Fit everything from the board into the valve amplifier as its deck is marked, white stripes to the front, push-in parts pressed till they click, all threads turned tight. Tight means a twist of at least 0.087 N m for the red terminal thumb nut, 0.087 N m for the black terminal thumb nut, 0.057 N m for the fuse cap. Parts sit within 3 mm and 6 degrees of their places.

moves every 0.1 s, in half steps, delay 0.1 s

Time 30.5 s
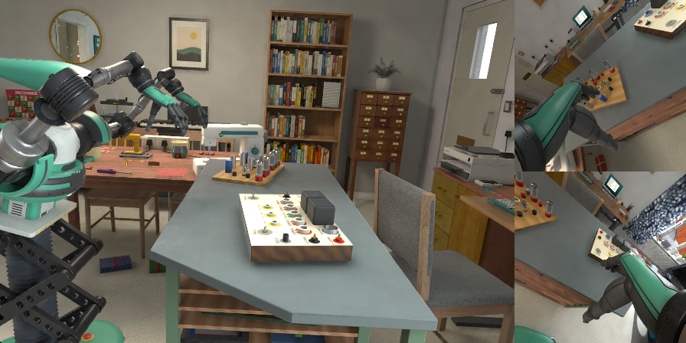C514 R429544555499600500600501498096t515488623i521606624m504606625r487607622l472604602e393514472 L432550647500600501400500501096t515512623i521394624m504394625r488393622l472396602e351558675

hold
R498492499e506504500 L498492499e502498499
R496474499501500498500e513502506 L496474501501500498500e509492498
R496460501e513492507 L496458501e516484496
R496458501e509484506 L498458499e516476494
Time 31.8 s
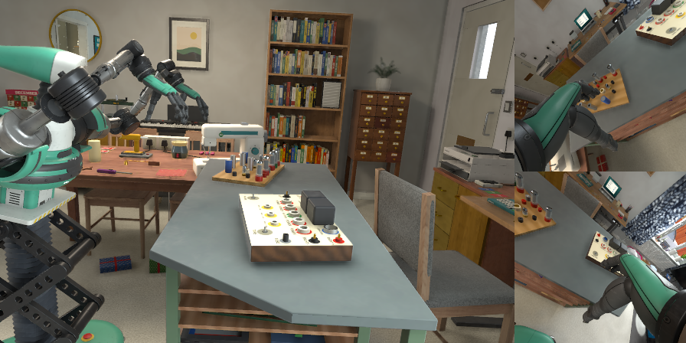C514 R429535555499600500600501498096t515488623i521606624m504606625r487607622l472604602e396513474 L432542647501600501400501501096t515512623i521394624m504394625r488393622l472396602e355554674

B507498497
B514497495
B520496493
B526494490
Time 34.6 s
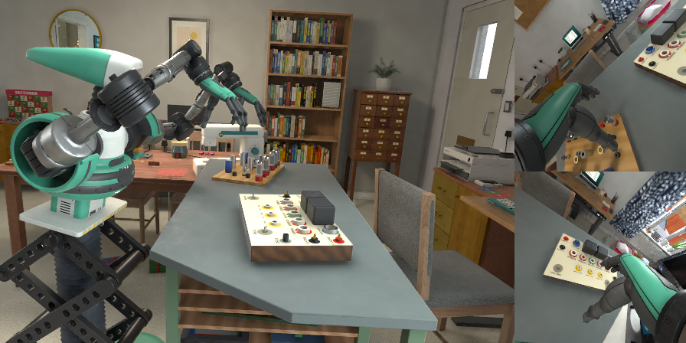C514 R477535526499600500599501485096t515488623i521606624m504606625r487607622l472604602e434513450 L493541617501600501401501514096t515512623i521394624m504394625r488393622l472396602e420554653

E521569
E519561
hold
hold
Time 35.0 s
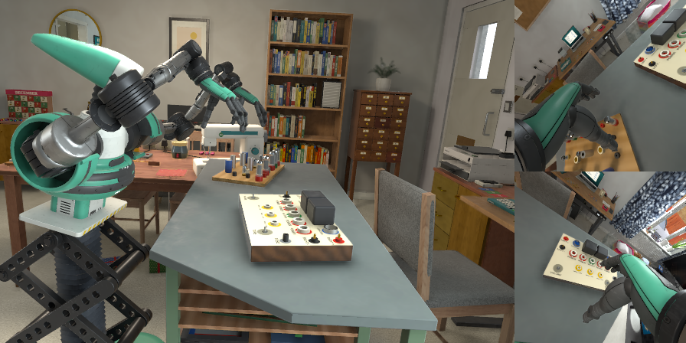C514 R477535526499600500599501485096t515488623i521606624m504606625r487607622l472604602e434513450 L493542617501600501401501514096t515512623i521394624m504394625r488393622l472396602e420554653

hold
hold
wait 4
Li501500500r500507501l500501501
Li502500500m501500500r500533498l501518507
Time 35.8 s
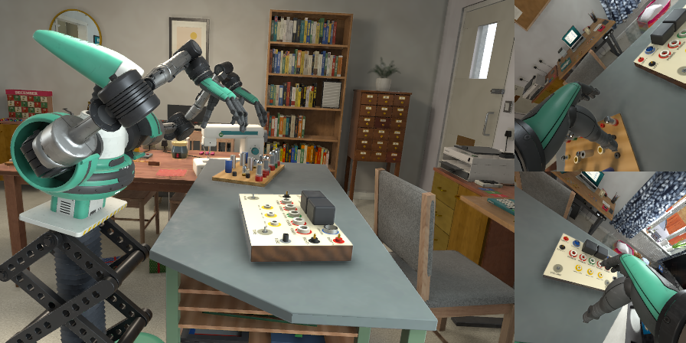C514 R477535526499600500599501485096t515488623i521606624m504606625r487607622l472604602e434513450 L493542617501600501401501514096t515512623i521394624m504394625r488393622l472396602e420554653

Li502500500m502500500r501561474l505549500
Lr502554453l507562474
Lr500529451l505542454
Lr501507474l502515462
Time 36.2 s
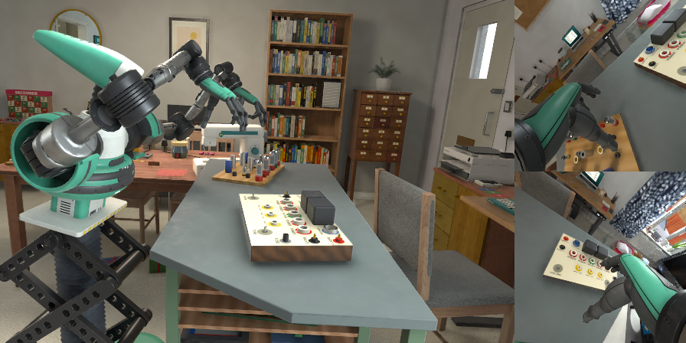C514 R477535526499600500599501485096t515488623i521606624m504606625r487607622l472604602e434513450 L493542617501600501401501514096t515512623i523394624m506394625r488458586l478456591e420554653

Lr501501493l500500480
Lr501500498
R498500498 L502502502500502500500t500495501i501508501m500505500r500499496l500500497
R497500493e493494494 L506504510500508500500t500490501i501514501m500511500
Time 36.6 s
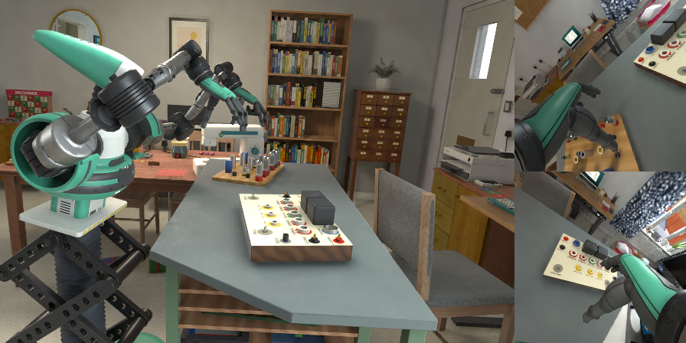C514 R477535526499600500599501485096t515488623i521606624m504606625r487607622l472604602e434513450 L493542617501600501401501515096t515512623i523395624m506394625r490460570l478461561e420554653

R493500484e484488482 L510508519500514500500t500489501i500514500m500512500
R489498475e478488472 L512514527500520500500t500487500i500511500m500512500r500500499
R484498463e479496466 L515518532500524500500t500488500i500512500m500512500
R480500454e477504458 L517520535500526500500t500488500i500513500m500512500
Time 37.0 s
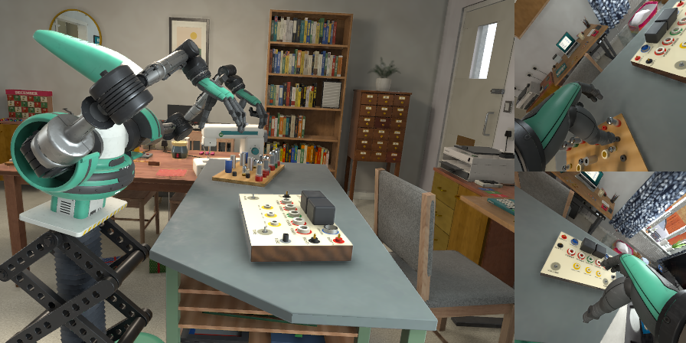C514 R476535522500600500599500485096t515488623i521606624m504606625r487607622l472604602e431511447 L495544622500600501404500526071t515497624i524412625m506409625r490460567l478461560e418554654

R478500444e461496446 L519518535500526500500t500487500i500512500m500512500
R474500435e452498440 L519518535500526500500t500488500i500505500m500512500
R468498425e453510436 L517516535500528498500i500504500m500505500
R465500418e452524432 L517520535500528500500t500498500m500504500
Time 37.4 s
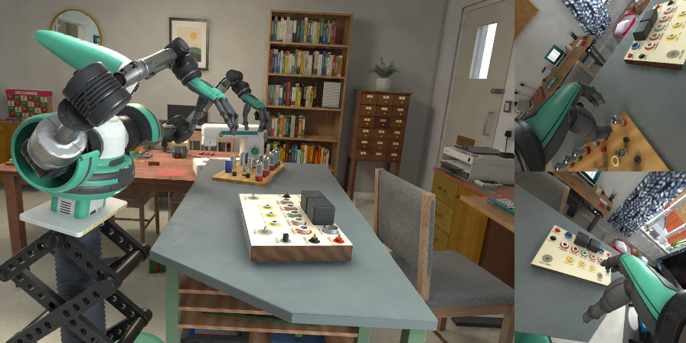C514 R470535509500600501599500485096t515488623i521606624m504606625r487607622l472604602e424511436 L499548630500600500411500545042t515482624i524425625m506424625r490460566l478461560e419557654

R465498412 L519518535500526500500
R464500408 L521520535500526500500t501490498i499506499m500507498r500500498l501499498
R462498405 L520518537500526500500t500499500i500501500m500501500r500500499l501500500
R460500405 L518520537500528498500i500499500
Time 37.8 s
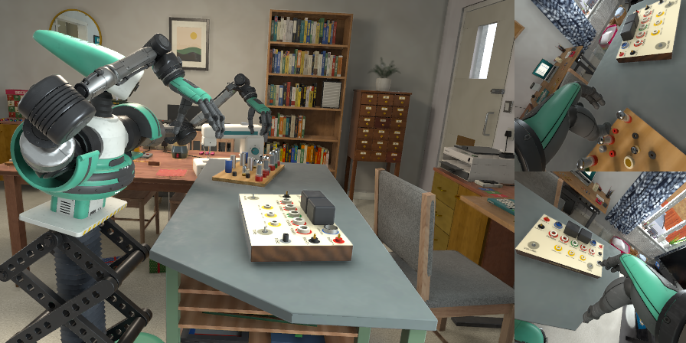C514 R463535490500600501599500485096t515488623i521606624m504606625r487607622l472604602e412517421 L503553637500600500421500562032t516477624i523430625m506429624r490460565l479461559e423559652

R460500405498500500500 L517520535502528498500t499504501r500500501l500500501
R460500405 L519522535502526500500
R462498407 L519522535500526500500i500499500
R463498410 L519526535500526500500
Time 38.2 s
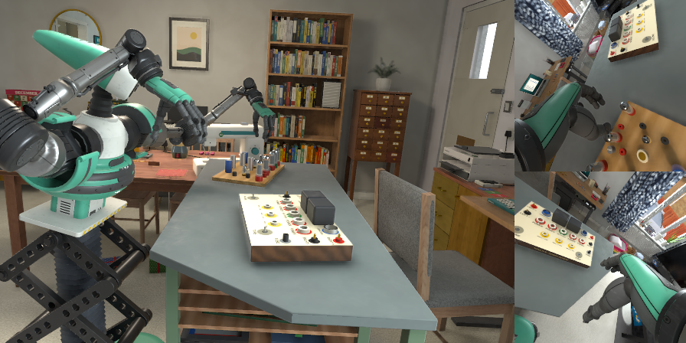C514 R454535470500600500599500485096t515488623i521606624m504606625r487607622l472604602e396528409 L507557645500600500435500576038t515480624i524427625m506427625r490460566l479461560e430559648

R466500416 L519528535502526498500
R468500423 L521532535502528498500
R471498430 L519538535500526500500
R473498438 L518544531500524500500
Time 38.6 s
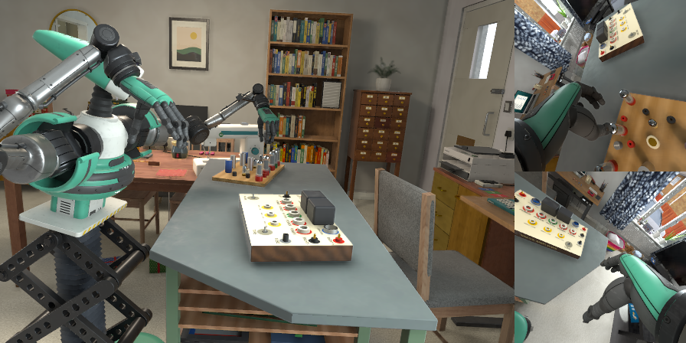C514 R447535452500600500599500485096t515488623i521606624m504606625r487607622l472604602e380538404 L511564653500600499452501588038t515480625i524427625m506427625r490460566l479461560e437555643

R477500448 L513544525502518498500
R483500457 L509540516502512498500
R487500468 L504534509
R492498480 L501526504500502500500
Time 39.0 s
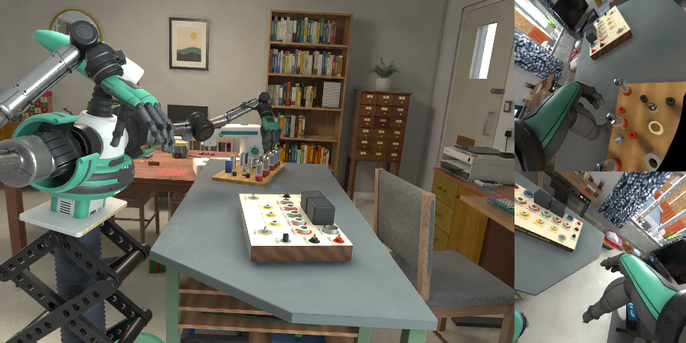C514 R442535441500600500599500485096t515488623i521606624m504606625r487607622l472604602e371543403 L513573657500600500463500593038t515480625i524427625m506427625r490460566l479461560e443551639

R496498489 L500518502
hold
R498500500
hold
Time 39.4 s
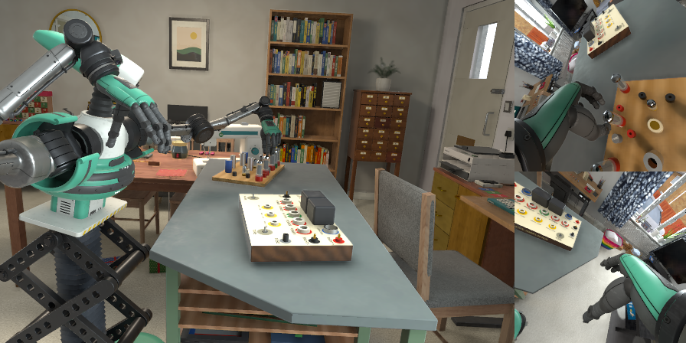C514 R442535439500600500599500485096t515488623i521606624m504606625r487607622l472604602e369544403 L514576658500600500463500593038t515480625i524427625m506427625r490460566l479461560e443553639

hold
L502506502
L501514504
L502524502
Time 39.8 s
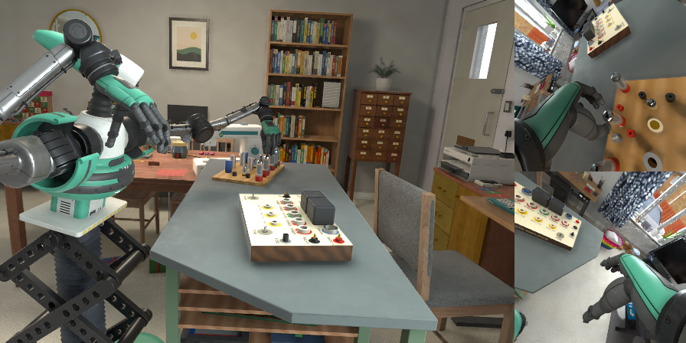C514 R441535439500600500599500485096t515488623i521606624m504606625r487607622l472604602e369544403 L514577658500600500463500593038t515480625i524427625m506427625r490460566l479461560e443553639

L500528502t500496500i500502500m500503500
L500524502t500491500i500508500m500508500
L500514500t500494500i500506500m500505500
L498508500t501491498m500504498r500500499l500500499
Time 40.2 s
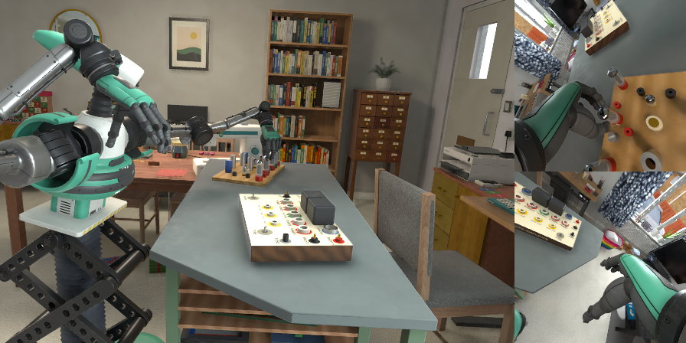C514 R441535439500600500599500485096t515488623i521606624m504606625r487607622l472604602e369544403 L514583658500600500463500593028t515474625i524431625m506432625r490460566l479461560e442556640

L498504500t502481494i499508498m500508497r500500497l500500497
L500504500t503474491i498512497m500512496l501500497
Lt502477492i498514496r500500497
Lt502476491i498515495m500512495r500500497l501499497
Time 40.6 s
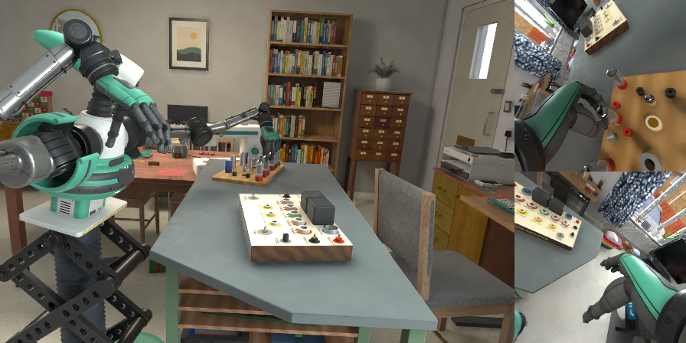C514 R441535439500600500599500485096t515488623i521606624m504606625r487607622l472604602e369544403 L514583658500600500463501593021t515470623i523433625m506435624r490460564l479461557e441557640

Lt503473490i498515495m500512495
Lr500500497l500500498
Lr500500497l500500498
L500500500t503473489l500500498
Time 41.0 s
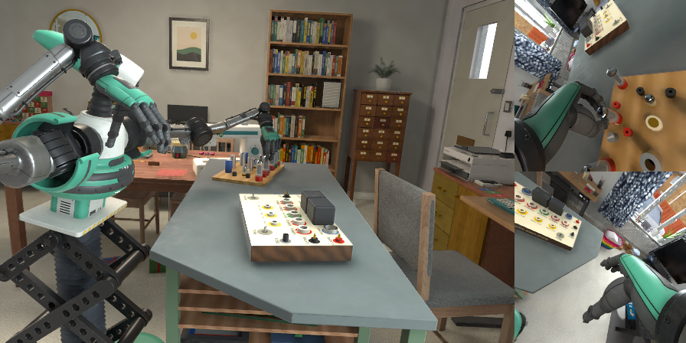C514 R441535439500600500599500485096t515488623i521606624m504606625r487607622l472604602e369544403 L514583658500600500463500593020t515470624i523434625m506435624r490460560l479460554e441557640

L500486500r500499497l500499498
L500468498
L499446494
L501430486500496500500r500499499l500499499
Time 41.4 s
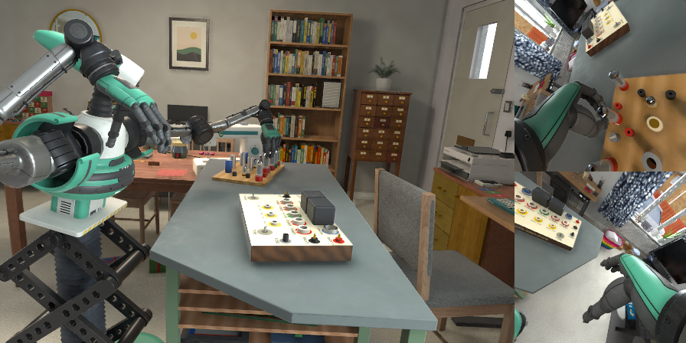C514 R442535439500600500599500485096t515488623i521606624m504606625r487607622l472604602e369544403 L514579658500600500463500593020t515470624i523433625m506435624r490459557l478459552e442555639

L504422466500490500500
L506422446502486500500
L507436426500480500500m499513495r499499499e482516516
L508452410500476500500e477522519
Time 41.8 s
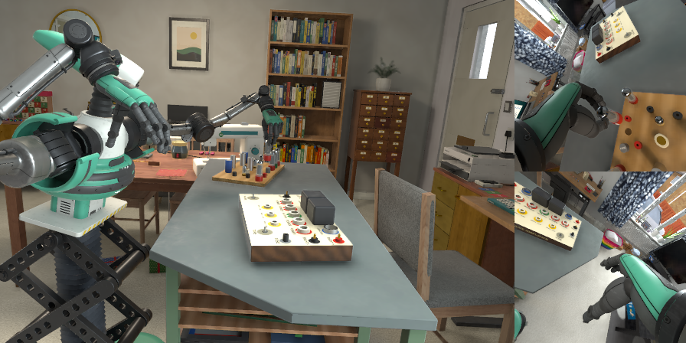C514 R441535439500600500599500485096t515488623i521606624m504606625r487607622l472604602e369544403 L515563649500600501456500590020t515470624i523433625m506435624r490458556l478458551e443552639

L509468399498474502500e483526512
L511480396498472502500
L514490394498470500500
L514496394498470500500
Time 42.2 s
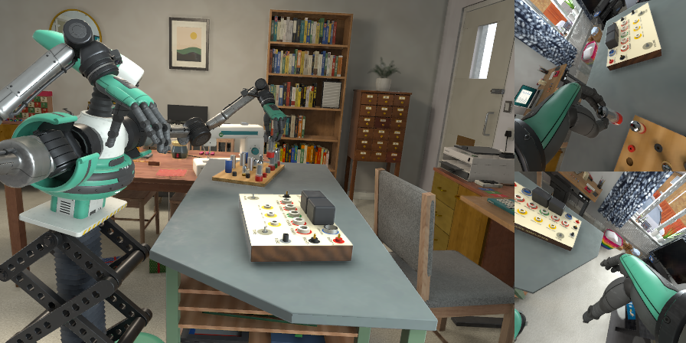C514 R441535439500600500599500485096t515488623i521606624m504606625r487607622l472604602e369544403 L517557628500600501439499579020t515470624i523433625m506436624r490458556l478458551e440557642

L512500394498470500500
L512500394498472500500
L512500394500472502500
L512500394500470502500
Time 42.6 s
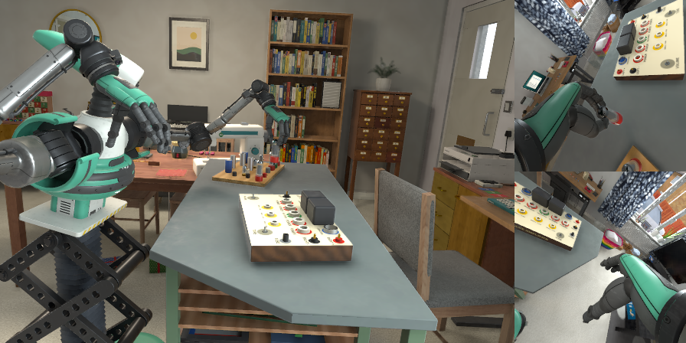C514 R441535439500600500599500485096t515488623i521606624m504606625r487607622l472604602e369544403 L520557605500600500423500564020t515470624i523433625m506436624r490458556l478458551e441562639

L512500394498470500500
L512500394498472500500
L511498396500472500500
L512498394500470500500
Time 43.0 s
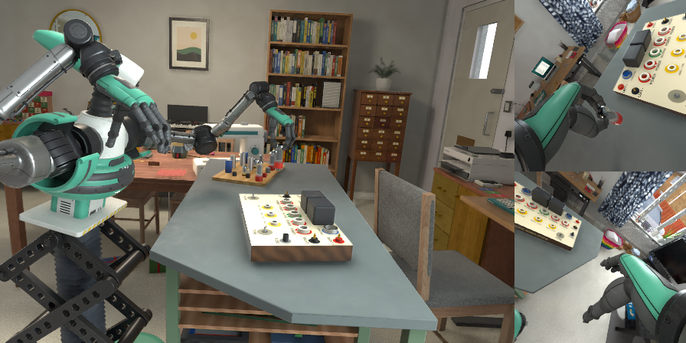C514 R441535439500600500599500485096t515488623i521606624m504606625r487607622l472604602e369544403 L523557582500600500411500546020t515470624i523433625m506436624r490458556l478458551e448563632

L512500394500470500500
L512500394500472500500
L512500394500472500500
L512500394500472500500
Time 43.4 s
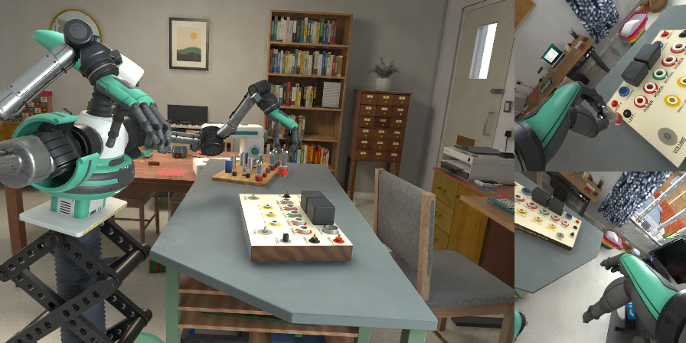C514 R441535439500600500599500485096t515488623i521606624m504606625r487607622l472604602e369544403 L526557560500600500404500526020t515470624i523433625m506436624r490458556l478458551e458562618

L512500394500470498500t502474490r500499500e531476419
L511500396500470498500
L511500396500472500500
L512500394500472500500
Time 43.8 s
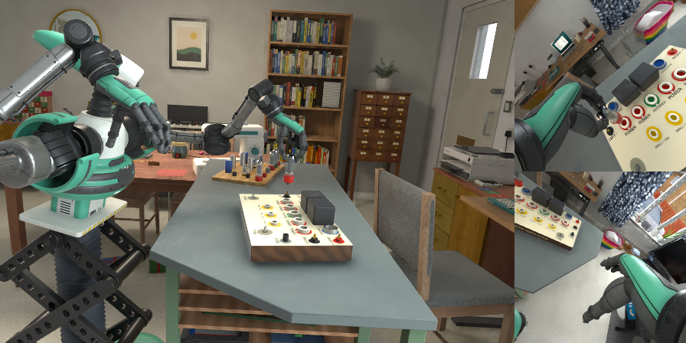C514 R441535439500600500599500485096t515488623i521606624m504606625r487607622l472604602e369544403 L529557537500600500400500505020t515470624i523433625m506436625r490457556l478458551e465557600

L510502392500472500500e505450405
L510506394500472500500e496436409
L512510400500472498500e486446400
R500500500 L512516404498474498500e478458390
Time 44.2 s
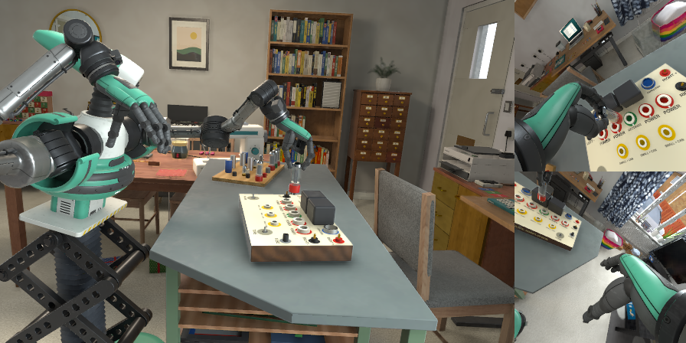C514 R441535439500600500599500485096t515488623i521606624m504606625r487607622l472604602e369544403 L531558514499600501401499484020t515470624i523433625m506436625r490457556l478458551e466547579

L508526418498478500500e471464403
L506530438500484500500e468474423
L506530466498490498500e483484457
L503528486e496496489
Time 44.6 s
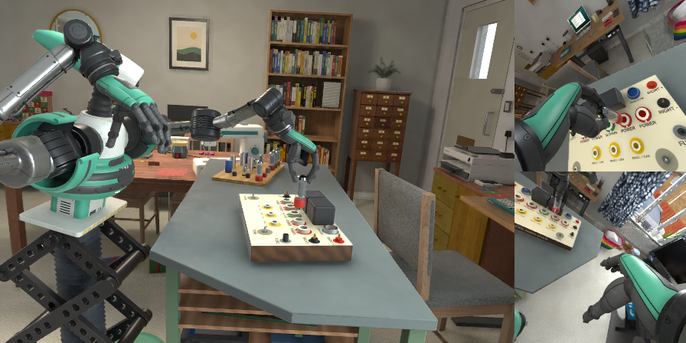C514 R442535439500600500599500485096t515488623i521606624m504606625r487607622l472604602e369544403 L533564498500600501405500469020t515470624i523433625m506436625r490457556l478458551e460539558

L502516498e503500503
L500506502500500502500
hold
L498498498500500500500
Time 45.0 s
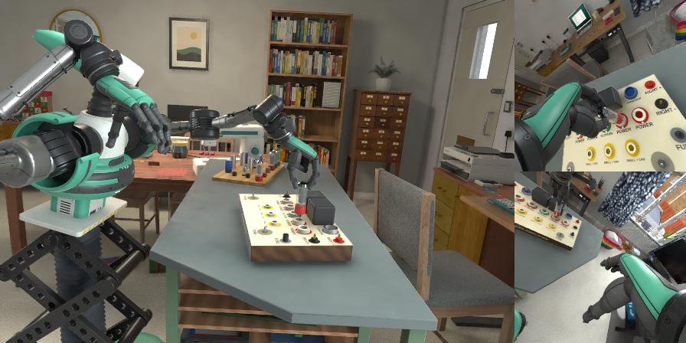C514 R442535439500600500599500485096t515488623i521606624m504606625r487607622l472604602e369544403 L534567498500600500405500468020t515470624i523433625m506436625r490457556l478458551e459538556

hold
L496502501501504496500
L493506503502506492500
L495510503501504494500e511502525
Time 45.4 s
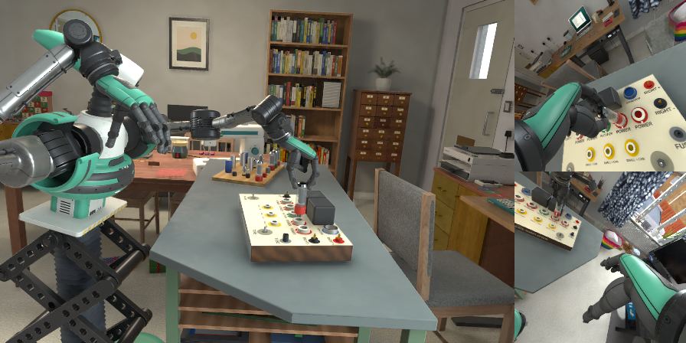C514 R441535439500600500599500485096t515488623i521606624m504606625r487607622l472604602e369544403 L533567497502600501405502470020t515470624i523433625m506436625r490457556l478458551e460539557

L498510502e503496513
L500510500e501498504
L498510500e502500502
L500512502e504502501
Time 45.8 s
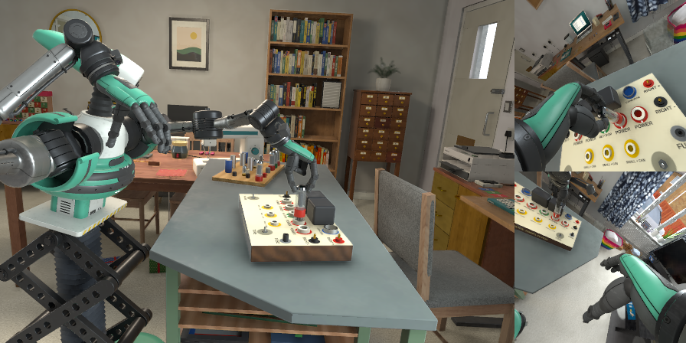C514 R442535439500600500599500485096t515488623i521606624m504606625r487607622l472604602e369544403 L533570498504600501404504471020t515470624i523433625m506436625r490457556l478458551e461539561

L500512500e502502502
L500516500e501504504
L500520500t503475491m500513494e503504503
L500526498e501506506
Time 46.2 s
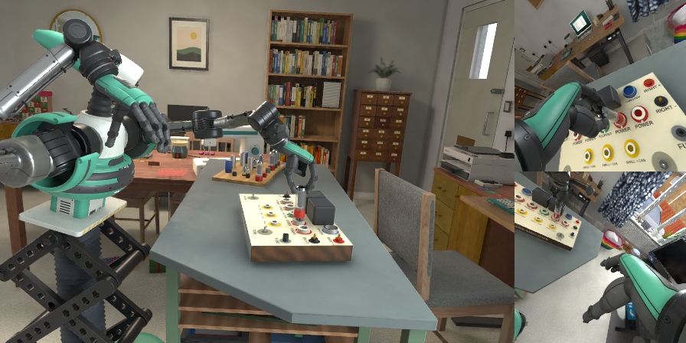C514 R441535439500600500599500485096t515488623i521606624m504606625r487607622l472604602e369544403 L533570498504600501405504471020t514469623i523433625m505435625r490457556l478458551e461539561

L500530498
L500534498t504473489i499514496m500512495
L504502499500500500500
L505502495502500502500
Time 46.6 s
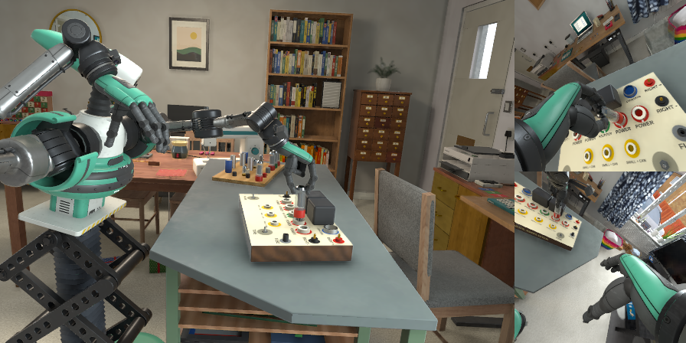C514 R441535439500600500599500485096t515488623i521606624m504606625r487607622l472604602e369544403 L532570499505600500405505471020t515468623i524433625m506435624r490457556l478458551e462538562

hold
hold
hold
hold
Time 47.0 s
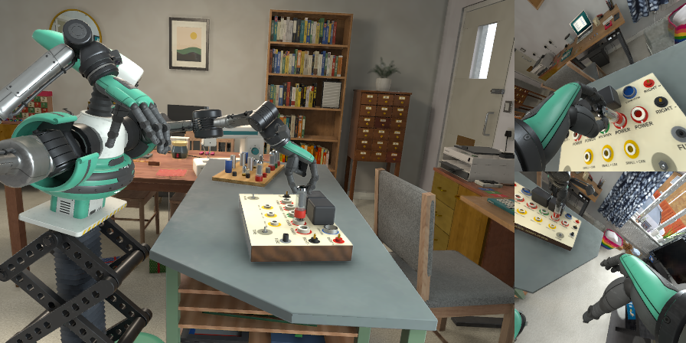C514 R441535439500600500599500485096t515488623i521606624m504606625r487607622l472604602e369544403 L533570498505600501405505471020t515469623i525433625m506435624r490457556l478458551e461538561

L500504498500502502500
L500500498
L500496498502500502500
L500492500
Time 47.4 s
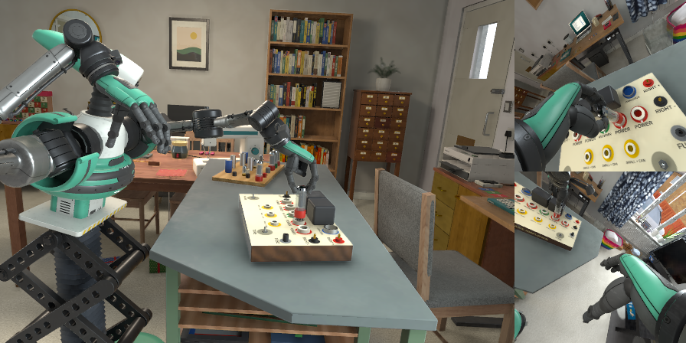C514 R441535439500600500599500485096t515488623i521606624m504606625r487607622l472604602e369544403 L533570498504600501404504471020t515469623i525433625m506435624r490457556l478458551e461538561

L498488500e497490497
Le498488502
hold
hold
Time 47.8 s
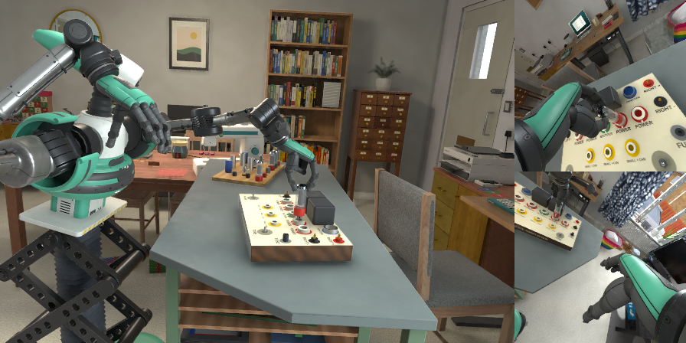C514 R441535439500600500599500485096t515488623i521606624m504606625r487607622l472604602e369544403 L533568498503600501404503471020t515469623i525433625m506435624r490457556l478458551e460536560

hold
hold
L499502504499496496500
L499504504
L500508502
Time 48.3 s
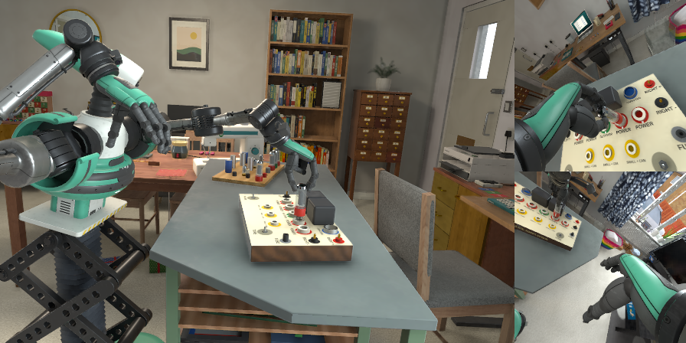C514 R442535439500600500599500485096t515488623i521606624m504606625r487607622l472604602e369544403 L533569498505600501405505469020t515469623i525433625m506435624r490457556l478458551e461536561

L500510500
L500512500
L500512502
L500514502
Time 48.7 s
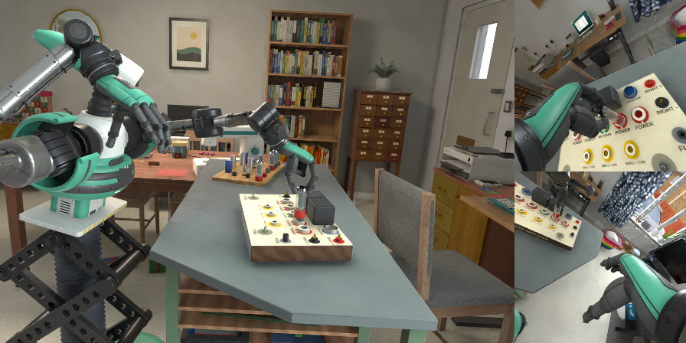C514 R441535439500600500599500485096t515488623i521606624m504606625r487607622l472604602e369544403 L533570498505600501405505469020t515469623i525433625m506435624r490457556l478458551e461537562

L500518500
L500520500
L500522500
L500526500
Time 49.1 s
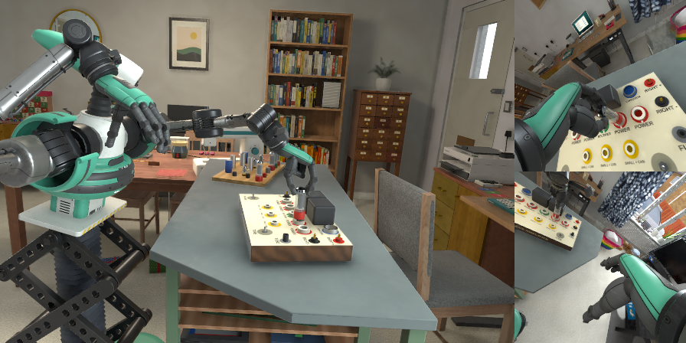C514 R441535439500600500599500485096t515488623i521606624m504606625r487607622l472604602e369544403 L533571498506600501405506469020t515468623i525433625m506435624r490457556l478458551e461538562

L500530500
L502534500
L502532500
L500534500
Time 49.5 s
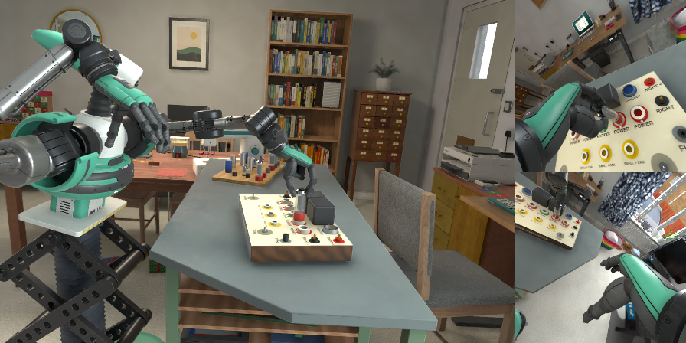C514 R441535439500600500599500485096t515488623i521606624m504606625r487607622l472604602e369544403 L532573498507600500405507469019t515468623i525433625m506434624r490457556l478458551e462539563

L504502499502500502500
hold
hold
L500504502
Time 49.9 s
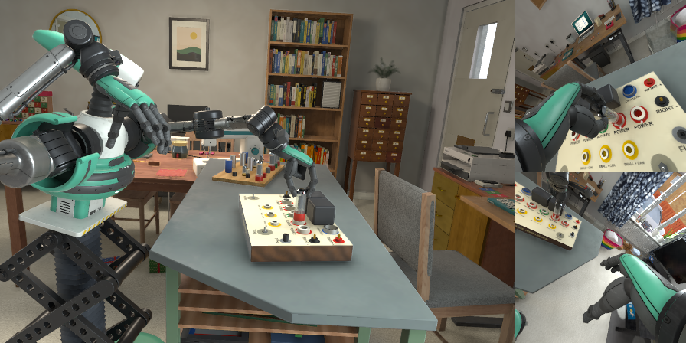C514 R442535439500600500599500485096t515488623i521606624m504606625r487607622l472604602e369544403 L533572498506600501405506469020t515468623i525432625m506434624r490457556l478458551e462539562

hold
hold
L502500500502500502500t502485495i498508498m500507497
L502496500t500499500i500501500m500501500
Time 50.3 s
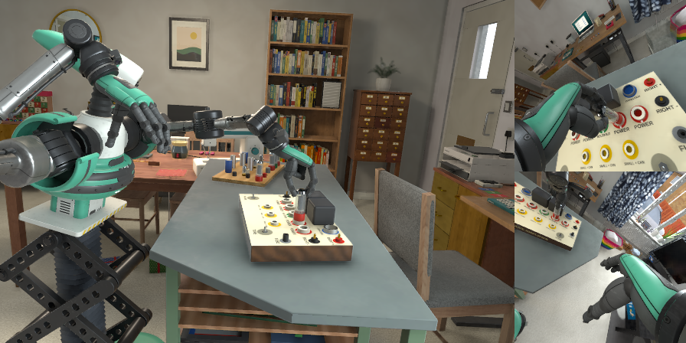C514 R441535439500600500599500485096t515488623i521606624m504606625r487607622l472604602e369544403 L533572498506600501405506469020t515468623i525432625m506434624r490457556l478458551e462539563

Lt500501500i500499500m500499500
L500494502t500501500i500498500m500498500
L500480502t500501500i500498500m500498500
L500464502i500498500m500498500
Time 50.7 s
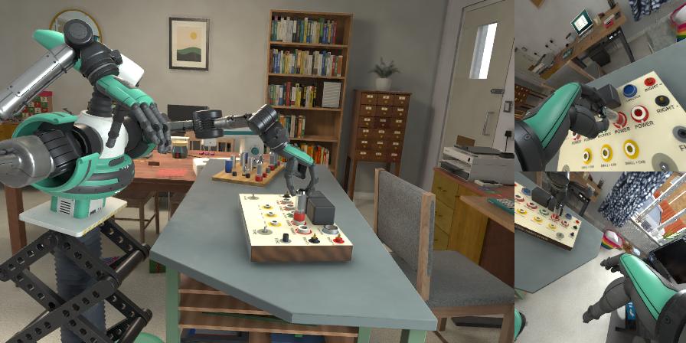C514 R442535439500600500599500485096t515488623i521606624m504606625r487607622l472604602e369544403 L533571498505600502405505469025t515471623i525430625m506432624r490457556l478458551e461538562

L499452506t500501499m500499500
L496448516t500502501i499503500m500501501r500503510l501503509e495468511
L495454542500502500500t500498500i499503500m500501500l501503508e508470545
L491464568t501488498i498507499m500505499r500501506l501501505e517484580
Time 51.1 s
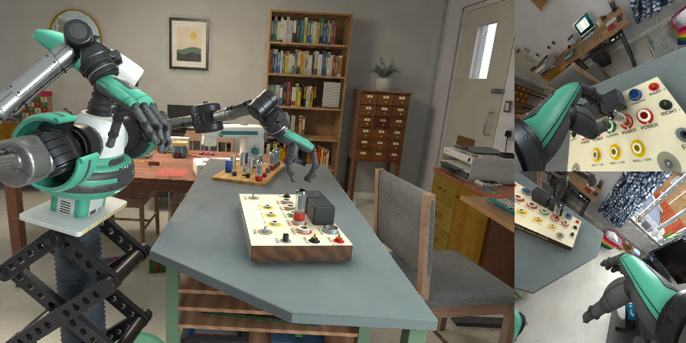C514 R442535439500600500599500485096t515488623i521606624m504606625r487607622l472604602e369544403 L532561501505600502405506470027t515473624i524431625m506432625r490459561l479461556e460533562

L489480592500504502500t501500500i500501500m500501500r500500502l500500502e519494605
L488486606500506502500t501492498i499505499m500505499r500500499l500499499
L485496611t500507502i500499501m500499501r500500501l500500501
L485504611500502502500r500500501
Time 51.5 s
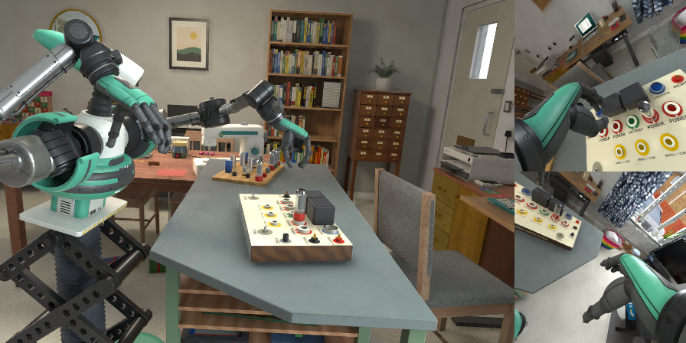C514 R442535439500600500599500485096t515488623i521606624m504606625r487607622l472604602e369544403 L530557520505600501404505473015t516466623i523435625m506436624r490460565l478461558e464531583

L485510611e488516608
L487512612e478512604
L487512612e471514598
L485512611501500504500e464516594
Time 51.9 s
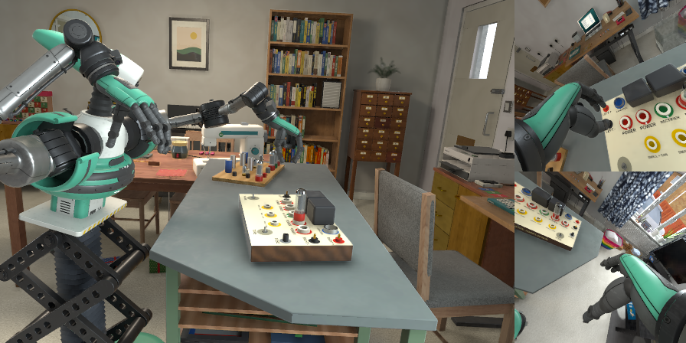C514 R442535439500600500599500485096t515488623i521606624m504606625r487607622l472604602e369544403 L527559544505600501404505473024t515472625i523434626m506434625r490460566l478461560e461534607

L485512611e460518587
L487512612e452518585
R500500500 L487512610500500502500e447518580
L485512609500498502500e445516571
